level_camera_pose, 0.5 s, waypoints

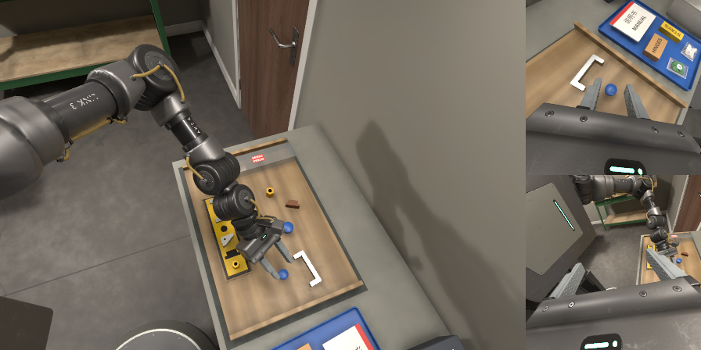R -4 333 -124, -62 34 71, 77 5 64, 110. L 73 721 188, 56 67 -49, -66 0 -75, 42. Camera 799, 3 85 53, 100 -4 0
R499583219438534571577505564110 L518680297556567451434500425042

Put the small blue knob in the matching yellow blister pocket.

L520690295556567451434500425040
